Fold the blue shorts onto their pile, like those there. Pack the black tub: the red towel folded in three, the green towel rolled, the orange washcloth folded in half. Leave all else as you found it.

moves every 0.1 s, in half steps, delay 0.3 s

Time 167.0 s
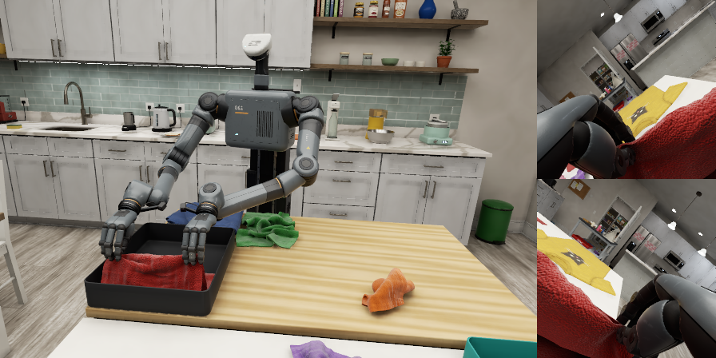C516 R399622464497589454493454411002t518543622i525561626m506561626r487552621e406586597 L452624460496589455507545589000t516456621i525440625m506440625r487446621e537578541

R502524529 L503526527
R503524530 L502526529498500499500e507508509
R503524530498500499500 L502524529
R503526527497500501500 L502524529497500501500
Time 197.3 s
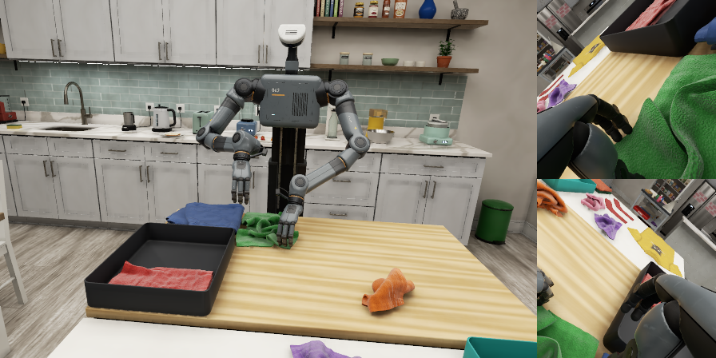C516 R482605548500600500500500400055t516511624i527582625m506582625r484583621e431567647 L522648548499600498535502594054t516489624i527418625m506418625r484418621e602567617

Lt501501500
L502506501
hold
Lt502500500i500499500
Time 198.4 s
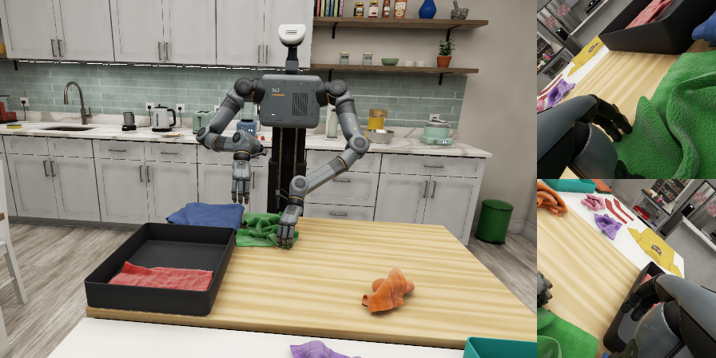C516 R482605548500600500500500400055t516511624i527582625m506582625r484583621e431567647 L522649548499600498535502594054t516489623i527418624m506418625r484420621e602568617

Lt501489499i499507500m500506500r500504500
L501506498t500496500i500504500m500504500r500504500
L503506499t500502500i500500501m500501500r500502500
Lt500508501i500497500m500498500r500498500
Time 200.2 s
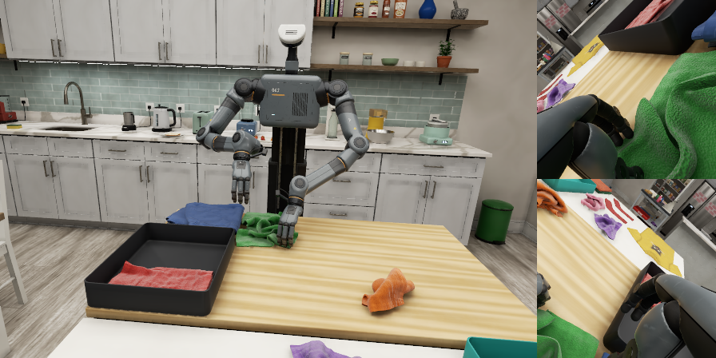C516 R482605548500600500500500400055t516511624i527582625m506582625r484583621e431567647 L522649549499600498535502594028t517472622i526429624m506426624r485429621e601568617

Lt499504502i500500501r500503500
Lt499505502i500499501m500501501r500503500
L502508501
Lm500501500r500502500
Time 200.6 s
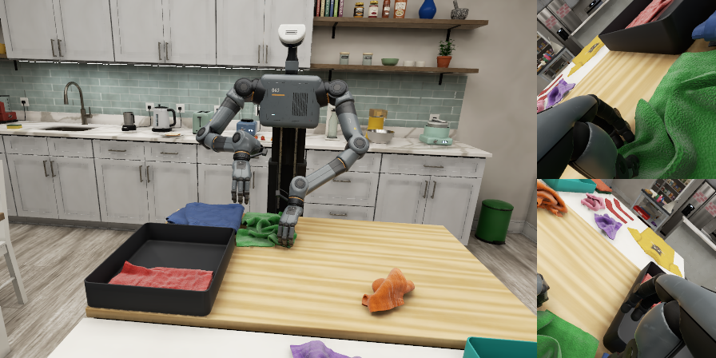C516 R482605548500600500500500400055t516511624i527582625m506582625r484583621e431567647 L521649548499600497535503594019t518466621i525433623m506430624r486433621e601568617

Lt500505501r500499500
Lt500507501i500497500m500499500r500496500
L503506502t500509502i500496501r499494500
hold
L503508499t500509501i500497501m500499501
Lt500506501i500500501m500501501r500501500
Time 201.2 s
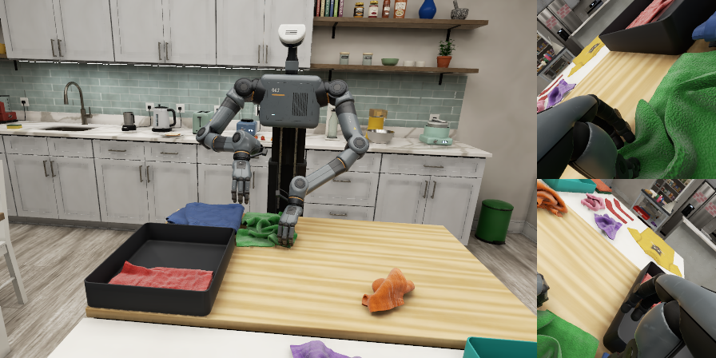C516 R482605548500600500500500400055t516511624i527582625m506582625r484583621e431567647 L521649548499600497535503594022t517470622i525432624m506430624r486433621e601568617

L503508502t499506501m500502501
Lt500501501i500502500m500503500r500503500
L503508502t500496499i500504499m500502499r501506500
Lt501488498i499509498m500504499r501507500
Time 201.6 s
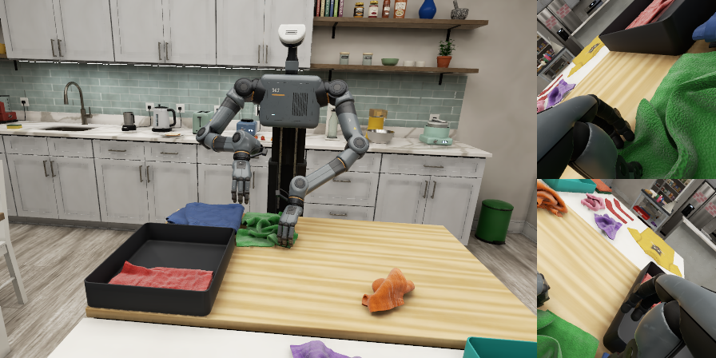C516 R482605548500600500500500400055t516511624i527582625m506582625r484583621e431567647 L521649548499600497535503594028t517474623i526430625m506430625r485430621e601568617

Lt502483495i499510497m500504498
Lt502484496i499509498m500504499
Lt501487496i499508498m500504499r500502500
Lt501493498i500506499
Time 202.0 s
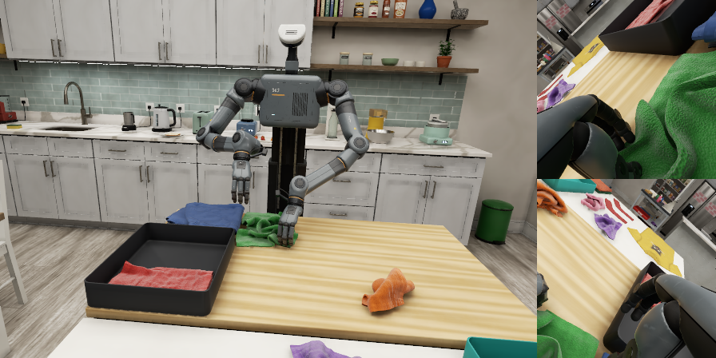C516 R482605548500600500500500400055t516511624i527582625m506582625r484583621e431567647 L521649548499600498535503594018t517469623i525436624m506433624r486437621e601568617

Lt500496499i500504499r500502500
Lr500503500
L503508499t500497499m500502500
hold
Lt500498500
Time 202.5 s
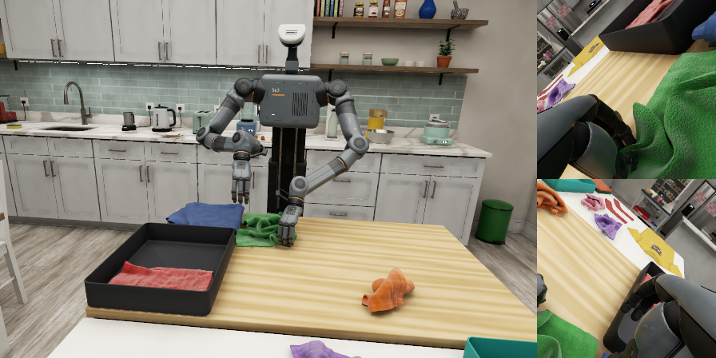C516 R482605548500600500500500400055t516511624i527582625m506582625r484583621e431567647 L521649548499600497535503594007t518461621i525440624m506437623r486441621e601568617

Lt500496499i500505499m500502500
Lt501488496i499509498m500504499
L503506502t502481492i499513496m500506498r500501500
Lt503477489i499515494m500508497
Lt503476489i499516494m500508497r500502500
Li499517493m500508497
L502508501t503476488m500508497r500502500
Lt503475488i499518493m500509497r500502500
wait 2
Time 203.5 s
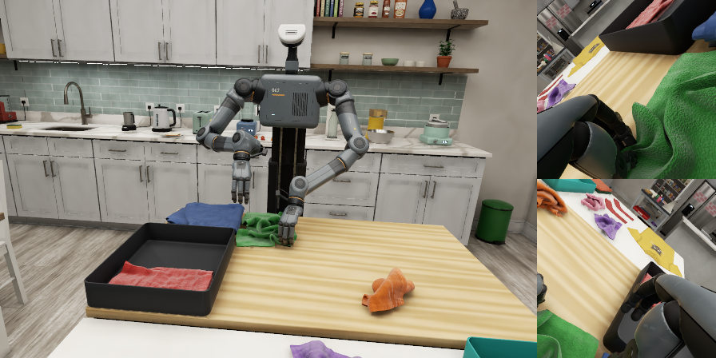C516 R482605548500600500500500400055t516511624i527582625m506582625r484583621e431567647 L521649548499600497535503594003t517460621i525441624m506439624r487444621e601568617

Lm500510497r500502499
L504506500i498518492m500510496
Lt504474488
L503508499i498519493
hold
Li498519492m500510496r500502500
Lt504473487i498520492
hold
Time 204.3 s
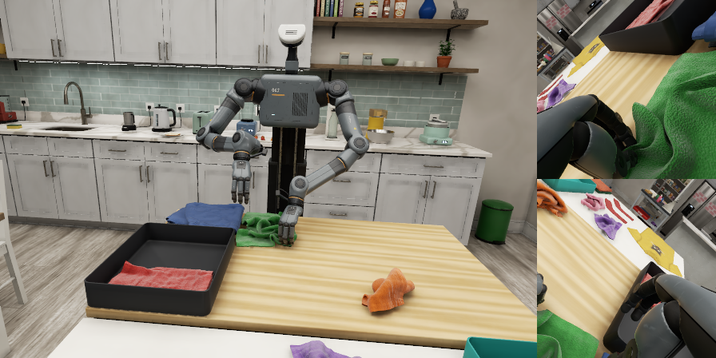C516 R482605548500600500500500400055t516511624i527582625m506582625r484583621e431567647 L521649548499600497535503594003t517460622i525442625m506440624r487445621e601568617

Lm500510496
L504506500t504471486r500502500
R501506498 L510500499501496498500m500510495
R504512498 L519490495503492499500i498520491m500511495
R508516498500502500500 L528478491504490498500
R512518500 L531470490504488498500i498521491
R512520500500502500500 L534476490503488499500
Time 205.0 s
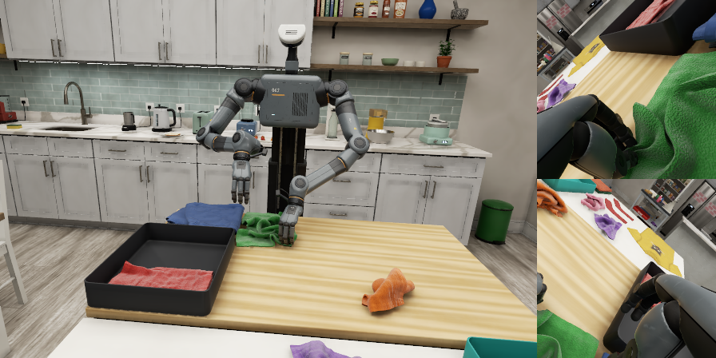C516 R482605548500600500500500400055t516511624i527582625m506582625r484583621e431568647 L522649548499600498533502594002t517460622i524442625m506441625r487448621e603568618

R511522502 L534486490502490501500r500501500
R511520502 L536494491501490498500
R511520502500502500500 L536498491501490498500
R511522502 L538500490500490500500
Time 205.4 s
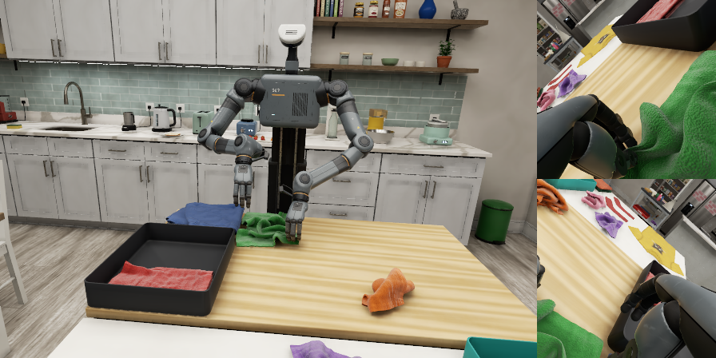C516 R484609548500600500498500400055t516511624i527582625m506582625r484583621e434569647 L529644546500600500525500597002t517460622i524442625m506442625r487448621e607566618

R514522504 L541500489500490500500e521494503
R514522504 L543498490500490500500e521492503
R514522504 L543498490498490499500e522492506
R513522505500502500500 L543500493500492500500
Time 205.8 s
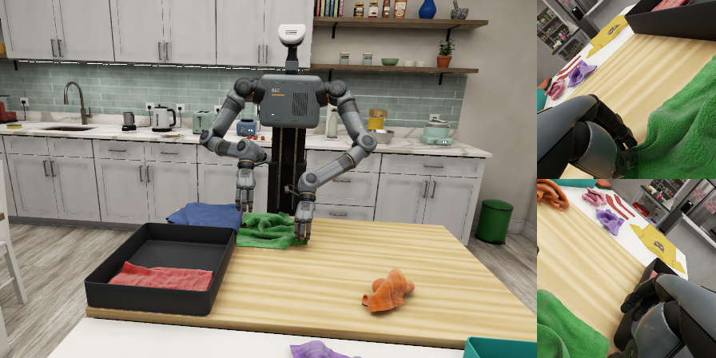C516 R487614548500600500497500400055t516511624i527582625m506582625r484583621e436571647 L537643544500600501518499598002t517460622i524442625m506442625r487448621e611565619

R513522505 L543500493500492500500
R513520505 L542500492500494500500
R511516504 L536502493500494500500
R509512505 L529500494
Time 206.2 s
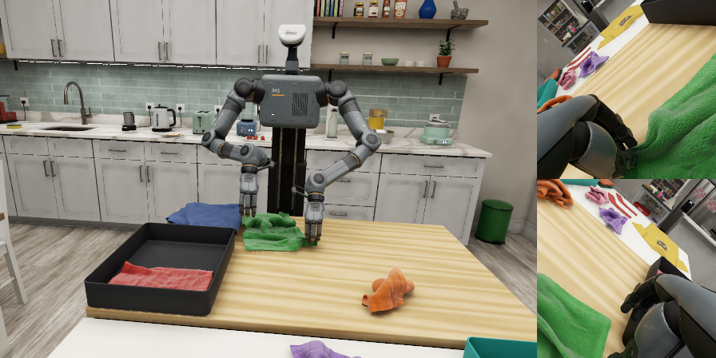C516 R490619549500600500496500400055t516511624i527582625m506582625r484583621e438573648 L547643542500600501511499599002t516460622i524442625m506441625r487448622e616564620

R505508503 L521500496t505471486
R503504502 L510500499
hold
L500500500500498500500r500501499
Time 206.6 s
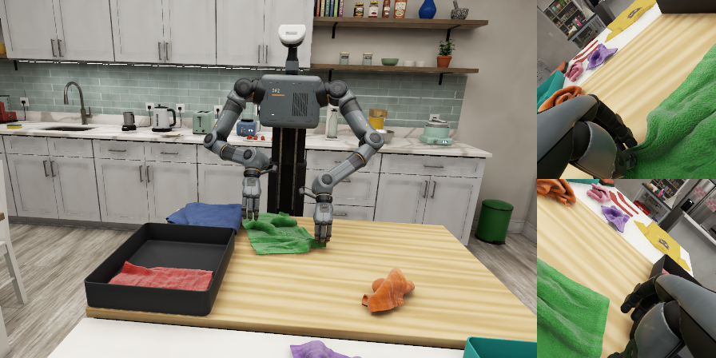C516 R492622550500600500496500400055t516511624i527582625m506582625r484583621e440574648 L554643540500600500508500600002t516460622i524443625m506441625r487448622e619563622

Lt505470485m500512495
hold
R502500497 Li498521491r500501500
R506506485500496500500
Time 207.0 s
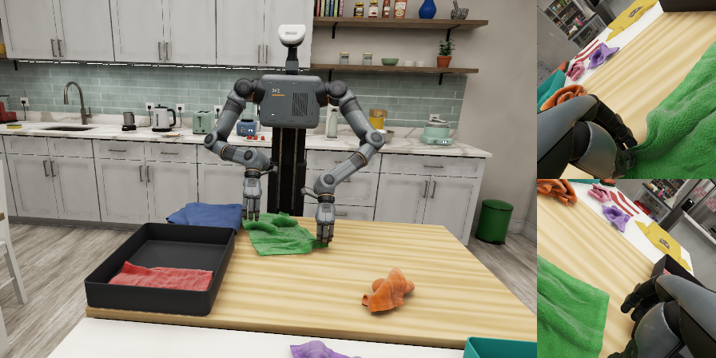C516 R492622550500600500496500400055t516511624i527582625m506582625r484583621e440574648 L555643540500600501507499600002t516460622i524442625m506441625r487449621e619563622

R512512475498490499500
R518520464498486499500 L500500500i498522490r500501500
R523526458498486499500
R520532458497486501500
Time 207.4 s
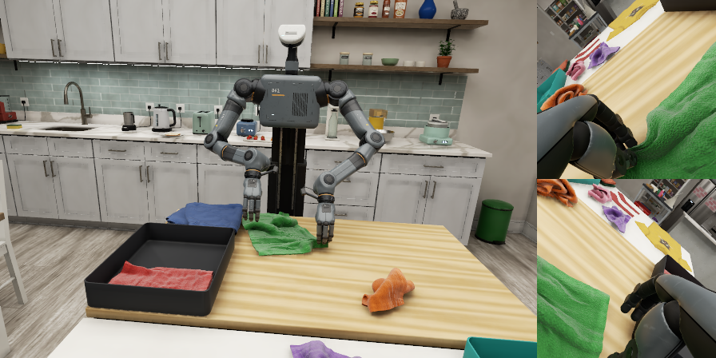C516 R493623548500600500498500400055t516511624i527582625m506582625r484583621e441573646 L555643540500600500507500600001t516460622i524443625m506442625r487449621e619563622

R518534464496486500500
R516536468497488498500e517492471
R514538471498490499500
R511540477498490499500
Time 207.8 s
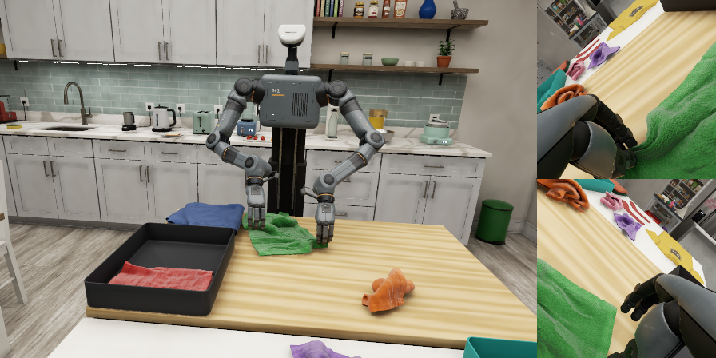C516 R497629539500600499509499400055t516511624i527582625m506582625r484583621e446572639 L555643540500600501507499600001t516460623i524443625m506442625r487449621e619563622

R510542483498492499500
R507540488500494500500
R505538491500496500500
R503530495500496500500
